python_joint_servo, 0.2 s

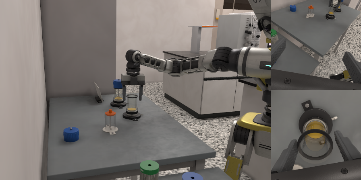R joints -47 64 65 99 -106 107 119, 235 -592 97, 0 -1 -100, -71 70 -1, 69. L joints 62 51 -44 110 124 -64 134, 405 67 278, -4 -92 -38, -100 7 -7, 110. Torso joints 408. Camera 1203 148 452, -78 -58 -25, -60 80 2
right.servo_j([-0.816, 1.116, 1.133, 1.723, -1.851, 1.862, 2.073])
right.gripper.move(0.069)
left.servo_j([1.074, 0.882, -0.768, 1.922, 2.160, -1.125, 2.340])
left.gripper.move(0.110)
torso.move(0.408)

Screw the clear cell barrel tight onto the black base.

right.servo_j([-0.864, 1.123, 1.152, 1.726, -1.833, 1.836, 1.585])
left.servo_j([1.071, 0.883, -0.768, 1.923, 2.159, -1.124, 2.338])
torso.move(0.410)
